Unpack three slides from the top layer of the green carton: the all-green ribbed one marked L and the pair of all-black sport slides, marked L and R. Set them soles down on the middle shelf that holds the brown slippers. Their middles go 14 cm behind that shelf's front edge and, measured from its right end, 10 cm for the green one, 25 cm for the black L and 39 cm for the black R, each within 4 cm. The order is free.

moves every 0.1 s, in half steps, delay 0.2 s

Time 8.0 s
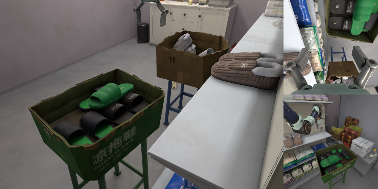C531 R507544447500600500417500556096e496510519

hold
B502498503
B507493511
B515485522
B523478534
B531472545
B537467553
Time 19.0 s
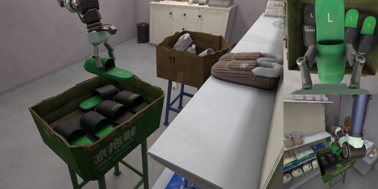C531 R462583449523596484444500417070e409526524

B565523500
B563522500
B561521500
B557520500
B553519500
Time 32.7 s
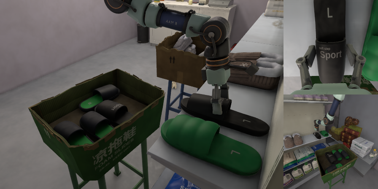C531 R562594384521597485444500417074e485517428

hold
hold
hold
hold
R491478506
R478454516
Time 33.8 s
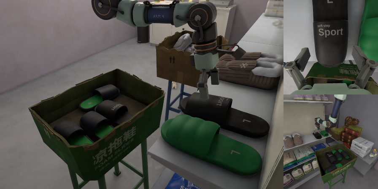C531 R551583392522597486444500417096e473523435

R408500561
R408506563502500502500
R405512564501500504500
R405518564503502505500
R410522561
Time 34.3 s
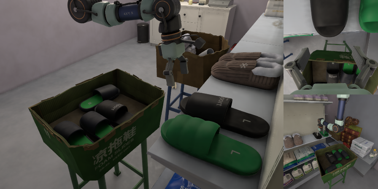C531 R530581406521597486443500418096e449528448

R410528561504502503500
R410536563503502505500
R417542558505502505500
R417548558505502505500
R421554555505504505500
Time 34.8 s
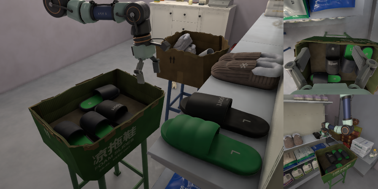C531 R503589425517598488442500419096e424525457

R421560555505504507500
R421562555507504507500
R422562553507502506500
R426562552507504506500
R430560551505504505500
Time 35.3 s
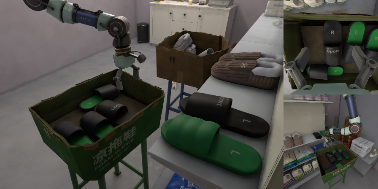C531 R482604439511599492439500421096e407518456

R440552543505502505500
R452542533505502505500
R475524521
R494508509
hold
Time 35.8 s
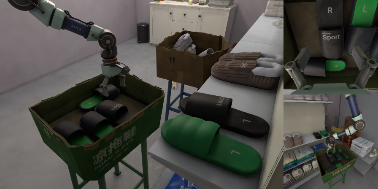C531 R467617449507600494437500422096e402515438

hold
hold
hold
R500498500
hold
hold
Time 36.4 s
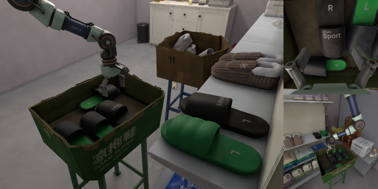C531 R466618450506600495437500422096e403515436

hold
R506528493493498493500
R511558488487498485500
R513580488486498481500
R510586492489500483500
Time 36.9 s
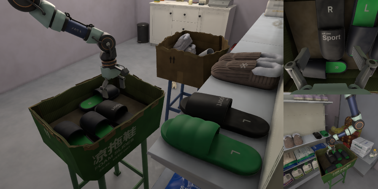C531 R467622449510599492437500422096e404516435

R503580496
R500566502498500498500
R498548502
R498530500
hold
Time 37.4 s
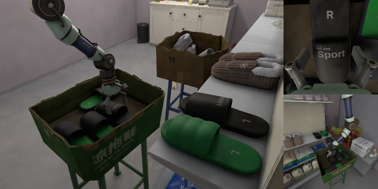C531 R469642448519597485438500422096e421522430

R500504502
hold
hold
R500500502502500500466
hold
hold
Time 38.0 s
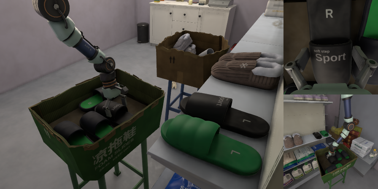C531 R468644448519597485438500422096e424524432

hold
R502502502
hold
R500502502
R497500504
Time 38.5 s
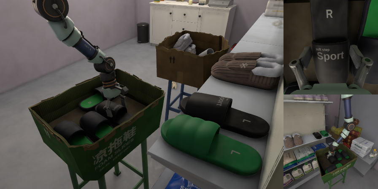C531 R468644448518597486438500422087e424523432

R495496503
R495492503
R495480503
R498466502
R496446501
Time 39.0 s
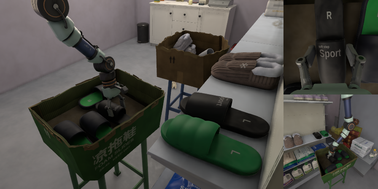C531 R468644449518597486438501422071e424523431

R495424503
R495408503
R498394502
R502392500
R508388502
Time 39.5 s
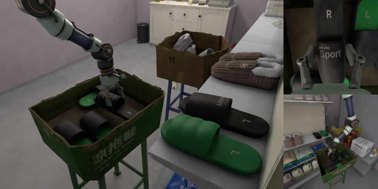C531 R467627449518597486438501422070e416517420

R530400504
R562414508498498498500
R590432510496496497500
R605444507496496497500
R611456508496496497500
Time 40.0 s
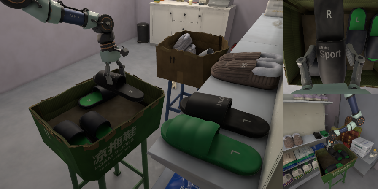C531 R470602450518597487438501421070e403512421

R613464509
R612468511498496498500
R610470510498494498500
R606472509
R592478509498498500500
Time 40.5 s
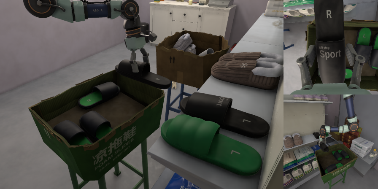C531 R500589453520597486441500419070e416522439

R564486507498498500500
R530492504
hold
hold
hold
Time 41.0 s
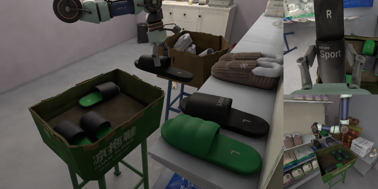C531 R521584455521597485444499417070e434527445

hold
hold
R498500500
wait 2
R500500500
hold
R505500497
R531498478
R564498458
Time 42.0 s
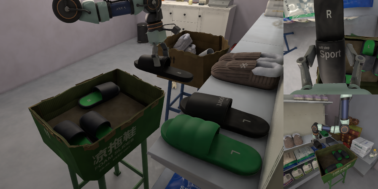C531 R520584455521597485444499417070e433527445

R587496444
R592496439
R595496436
R597498436
R597498436
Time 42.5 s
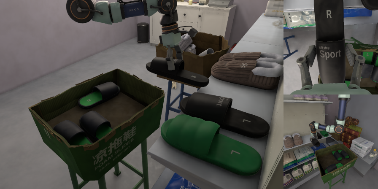C531 R534584446521597486444500417070e448528449

R597498434
R597498436
R597502436
R592508439
R585518444500500498500
